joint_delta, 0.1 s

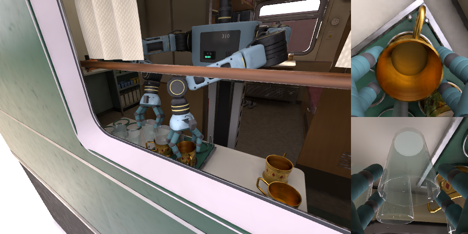R joints 86 49 -105 111 -119 60 146, 509 -152 819, 38 11 -92, -27 96 0, 61, tips 18 -37 131, 19 40 131, -19 39 131, -19 -38 131. L joints 87 7 -108 63 -96 77 24, 560 60 799, 12 18 -98, 82 -57 -1, 54, tips 19 35 130, 19 -35 131, -19 -35 131, -19 35 131. Torso joints 644. Base. Camera 961 294 1154, -74 -50 -44, -54 84 -5

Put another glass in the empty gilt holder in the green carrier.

R493497498496492494503492t500505500i500495500m500495500r500505500 L496499498497498496499485t499486498i500523495m501523495r501478495 B500500500
